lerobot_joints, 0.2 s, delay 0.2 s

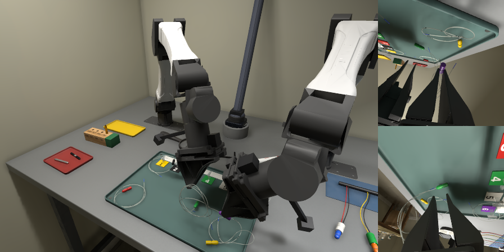R joints 46 26 88 40 87 -45, 398 18 58, 26 35 -90, -96 2 -28, 18. L joints 10 19 102 36 42 -59, 450 131 71, 14 -78 -61, 98 18 -1, 7. Camera 751 217 422, -77 -44 -46, -49 87 -1
{"right_j1.pos": 45.9, "right_j2.pos": 25.9, "right_j3.pos": 88.5, "right_j4.pos": 39.6, "right_j5.pos": 86.8, "right_j6.pos": -45.0, "right_grip.pos": 24, "left_j1.pos": 9.6, "left_j2.pos": 18.9, "left_j3.pos": 101.6, "left_j4.pos": 36.0, "left_j5.pos": 42.0, "left_j6.pos": -59.1, "left_grip.pos": 9}

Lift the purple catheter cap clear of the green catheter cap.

{"right_j1.pos": 43.3, "right_j2.pos": 26.9, "right_j3.pos": 87.5, "right_j4.pos": 36.5, "right_j5.pos": 85.8, "right_j6.pos": -16.3, "right_grip.pos": 24, "left_j1.pos": 9.6, "left_j2.pos": 18.9, "left_j3.pos": 101.6, "left_j4.pos": 36.0, "left_j5.pos": 42.0, "left_j6.pos": -59.1, "left_grip.pos": 4}
